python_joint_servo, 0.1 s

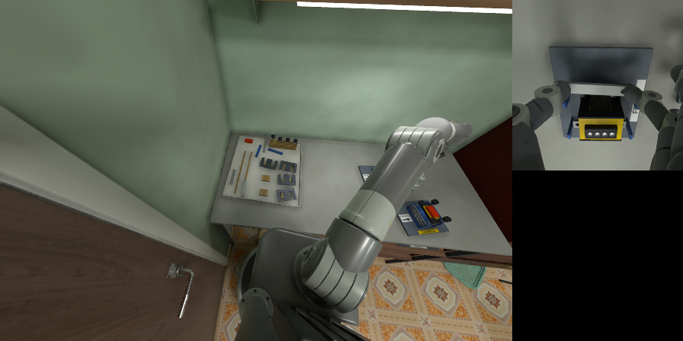R joints 23 68 -34 53 12 79 96, 643 -444 78, 0 0 -100, -99 -17 0, 67, tips 0 -46 176, 30 95 176, 0 44 178, -30 107 171. Torso joints 830. Base. Camera 7 173 835, 52 13 -85, 24 -97 0
arm.servo_j([0.399, 1.188, -0.586, 0.929, 0.202, 1.378, 1.677])
arm.gripper.move(0.067)
arm.move_thumb(0.000, -0.046, 0.176)
arm.move_index(0.030, 0.095, 0.176)
arm.move_middle(0.000, 0.044, 0.178)
arm.move_ring(-0.030, 0.107, 0.171)
torso.move(0.830)
base.move(0.000, 0.000, 0.000)

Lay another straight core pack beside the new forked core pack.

arm.servo_j([0.396, 1.182, -0.585, 0.944, 0.206, 1.367, 1.676])
arm.gripper.move(0.052)
arm.move_thumb(0.000, -0.030, 0.173)
arm.move_middle(0.000, 0.018, 0.172)
arm.move_ring(-0.030, 0.108, 0.170)
